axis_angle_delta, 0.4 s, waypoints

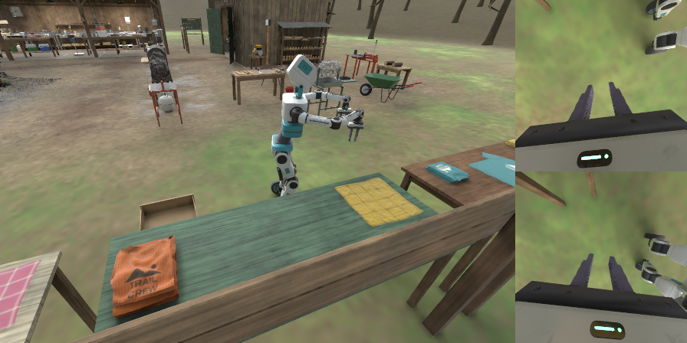R 584 -146 942, 1 0 -100, -100 0 -1, 38. L 581 231 943, 0 -1 -100, -100 0 0, 38. Base. Camera -192 -2129 1884, -4 83 -55, 100 5 1

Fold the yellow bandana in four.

right position: 0.0 -0.1 0.0; rotation: -0.23 0.96 -0.12 0.1
left position: 0.0 0.0 0.0; rotation: 0.35 -0.94 0.01 0.1; gripper: 3.8
base: 8.4 -1.1 -14.1
